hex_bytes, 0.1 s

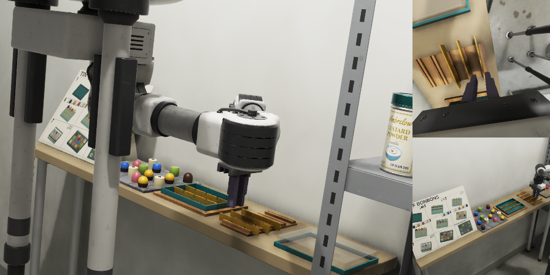R 117 377 1335, 0 100 0, -71 0 -70, 18. Camera 440, 2 17 99, 99 -12 0

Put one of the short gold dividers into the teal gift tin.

82F80E82A800800800D5D
